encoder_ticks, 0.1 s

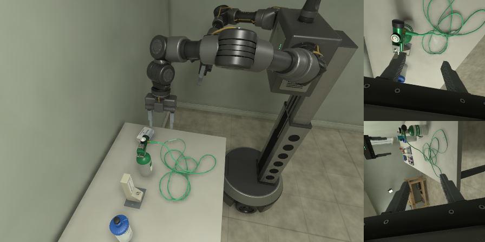R joints 84 30 -109 114 -4 -4 -21, 474 54 240, 10 91 -39, 9 -40 -91, 60. L joints 120 37 -134 78 -79 18 -144, 576 475 290, -1 22 -98, -100 -6 0, 70. Torso joints 842. Camera 395 1014 861, 13 -70 -70, -98 -19 1
2998,2390,809,3341,1998,2000,1808,60,3412,2474,523,2934,1150,2251,411,70,842

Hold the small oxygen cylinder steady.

2997,2390,809,3340,1999,2000,1806,60,3438,2474,495,2972,1164,2269,438,70,843
